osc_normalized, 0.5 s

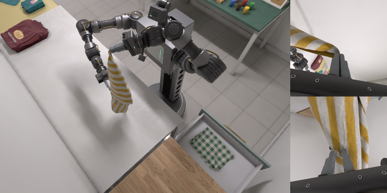R 532 59 1159, 16 98 -14, -99 16 0, 19. L 488 123 1524, 77 -56 -30, 24 -17 96, 2. Base. Camera 757 710 2197, -29 -39 -88, -77 64 -3

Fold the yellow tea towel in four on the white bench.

[0.004, 0.027, 0.000, -0.001, 0.002, -0.144, 0.71, 0.000, 0.000, 0.000, 0.000, 0.000, 0.000, 1.00, 0.000, 0.000, 0.000]
